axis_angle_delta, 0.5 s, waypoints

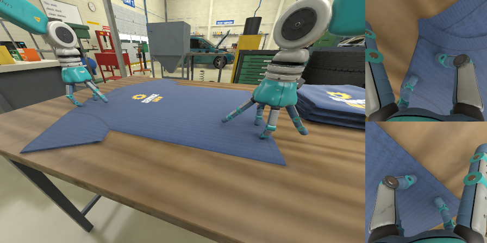R 486 -30 14, 0 0 -100, -99 -14 0, 48, tips 0 -30 123, 92 0 112, 0 31 123, -92 0 112. L 404 580 14, 0 -1 -100, 99 14 0, 48, tips 0 30 123, 96 0 109, 0 -31 123, -96 0 109. Base. Head 26 32. Camera 157 39 198, 77 37 -52, 44 -90 0

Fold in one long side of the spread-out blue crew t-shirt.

right position: 0.0 0.0 -0.2; rotation: -0.93 -0.28 0.23 0.1; gripper: 0.0; thumb: 0.0 3.0 -1.3; index: -0.3 0.0 0.3; middle: 0.0 -3.9 -1.9; ring: 0.3 0.0 0.3
left position: 0.0 0.0 -0.3; gripper: 0.0; thumb: 0.0 -3.0 -1.3; index: -0.5 0.0 0.4; middle: 0.0 3.9 -1.9; ring: 0.5 0.0 0.4
head: -0.1 0.0
